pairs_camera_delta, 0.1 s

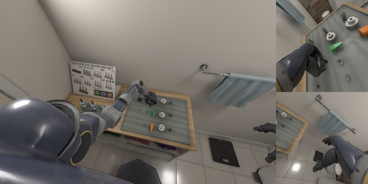R 490 199 401, 0 64 77, 36 -72 60, 96, tips 15 -12 123, 21 106 124, 4 106 125, -13 107 122, -28 104 102. L 108 103 863, 0 64 77, -99 -9 8, 0, tips 18 -34 106, 19 -55 109, 7 -43 69, -10 -41 61, -22 -40 55. Base. Head 26 50. Camera 771, 0 -64 -77

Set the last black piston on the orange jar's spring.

R: position x=+0 y=+0 z=+0 rotation rx=+0.0 ry=+0.1 rz=-0.1 thumb thumb_x=+0 thumb_y=+0 thumb_z=+0 | L: position x=-32 y=-14 z=-26 rotation rx=+0.0 ry=-3.4 rz=-4.8 thumb thumb_x=+0 thumb_y=-1 thumb_z=-1 index index_x=+0 index_y=+3 index_z=-2 middle middle_x=+0 middle_y=+0 middle_z=+0 ring ring_x=+0 ring_y=+0 ring_z=+1 little little_x=+0 little_y=+0 little_z=+0 | base forward=+0 left=+0 turn_left=+0.0
